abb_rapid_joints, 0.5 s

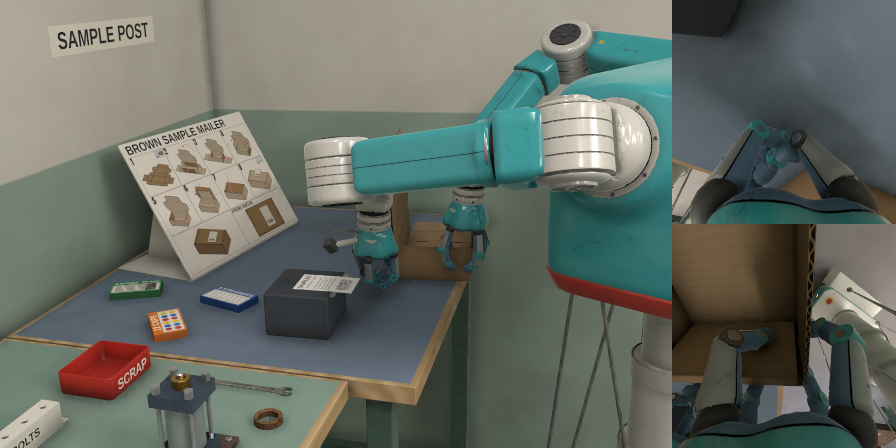R joints 100 23 -109 94 -84 51 101, 421 -19 33, 7 5 -100, -97 24 -6, 28, tips 0 -24 122, 33 0 122, 0 18 120, -20 0 121. L joints 74 37 -83 84 -99 71 88, 497 140 8, 4 -3 -100, 91 42 2, 0, tips 0 -25 78, -14 0 92, 0 1 107, -99 0 106. Torso joints 479. Base. Camera -409 1102 554, 69 -66 -30, -70 -71 -4
T_ROB_R: MoveAbsJ [100.4,22.5,-109.3,93.5,-84.3,50.9,101.5], vmax, fine, tool0;
T_ROB_R: g_MoveTo 28.5;
T_ROB_R: Set_thumb [0.0,-24.3,122.3];
T_ROB_R: Set_index [32.7,0.0,121.9];
T_ROB_R: Set_middle [0.0,17.6,120.4];
T_ROB_R: Set_ring [-19.9,0.0,121.3];
T_ROB_L: MoveAbsJ [74.0,37.3,-82.8,84.3,-99.2,71.5,87.6], vmax, fine, tool0;
T_ROB_L: g_MoveTo 0.0;
T_ROB_L: Set_thumb [0.0,-24.8,77.8];
T_ROB_L: Set_index [-13.9,0.0,91.8];
T_ROB_L: Set_middle [0.0,1.2,107.4];
T_ROB_L: Set_ring [-98.8,0.0,106.1];
Set_torso [479.3];
Set_base [0.0,0.0,0.0];

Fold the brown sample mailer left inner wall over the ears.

T_ROB_R: MoveAbsJ [100.0,22.6,-109.6,94.1,-84.5,50.6,101.6], vmax, fine, tool0;
T_ROB_R: g_MoveTo 12.3;
T_ROB_R: Set_thumb [0.0,-4.5,112.8];
T_ROB_R: Set_index [13.6,-3.0,115.0];
T_ROB_R: Set_middle [-1.0,2.0,112.6];
T_ROB_R: Set_ring [1.0,-4.0,109.7];
T_ROB_L: MoveAbsJ [74.1,37.2,-82.8,84.3,-99.2,71.5,87.6], vmax, fine, tool0;
T_ROB_L: Set_thumb [0.0,-23.4,85.3];
T_ROB_L: Set_index [-17.6,0.0,80.9];
T_ROB_L: Set_middle [0.0,12.4,95.1];
T_ROB_L: Set_ring [-100.5,0.0,104.1];
